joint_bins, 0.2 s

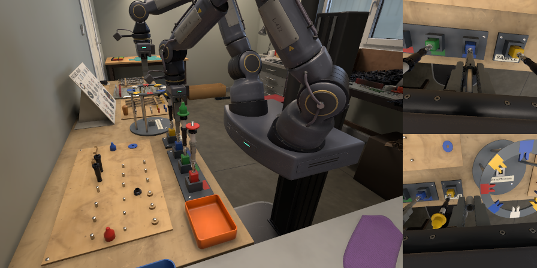R joints -1 16 -9 93 -18 69 -1, 449 -318 1049, 0 1 -100, 0 -100 -1, 14. L joints -44 49 1 93 -19 53 58, 375 -105 933, 0 1 -100, -1 -100 -1, 21. Torso joints 525. Base. Camera 531 612 1230, -29 -84 -45, -94 33 0

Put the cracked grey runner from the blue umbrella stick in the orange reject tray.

128 128 128 128 128 128 128 24 127 124 129 128 129 131 128 39 128 128 128 128
